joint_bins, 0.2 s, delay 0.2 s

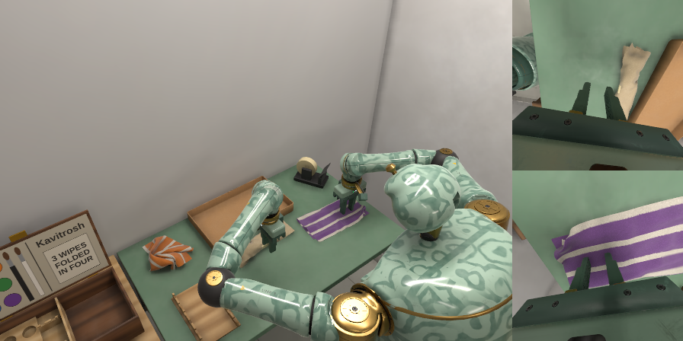R joints 94 43 -85 100 116 -107 96, 539 -203 14, 0 1 -100, 8 100 1, 27. L joints 102 41 -79 107 134 -123 17, 507 174 111, 0 -1 -100, 100 -3 0, 27. Torso joints 200. Base. Camera -165 651 1087, 64 -43 -64, -58 -82 -4

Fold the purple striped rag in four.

128 128 128 128 128 128 128 63 128 128 128 128 128 128 128 63 128 128 128 128
